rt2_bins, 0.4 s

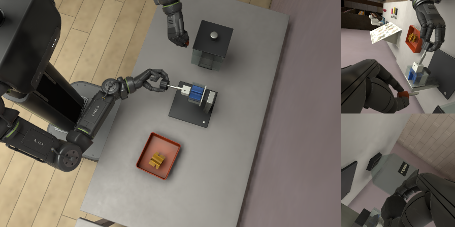R 454 120 135, 99 -1 -16, 2 100 4, 33, tips 12 15 105, 20 60 105, 5 60 105, -8 33 50, -18 34 45. L 496 244 274, 64 -1 -77, 1 100 0, 3, tips 13 -28 104, 13 -50 106, 5 -38 54, -8 -35 48, -18 -34 44. Base. Camera 601 -261 1251, -8 24 -97, 95 30 0

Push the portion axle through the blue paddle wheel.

0 135 127 137 135 155 133 197 129 131 126 128 126 128 128 127 128 128 128 127 128 129 126 128 128 128 128 128 128 255 128 128 128 128 128 128 128 128 128 128 128 128 128 128 128 128 128 128
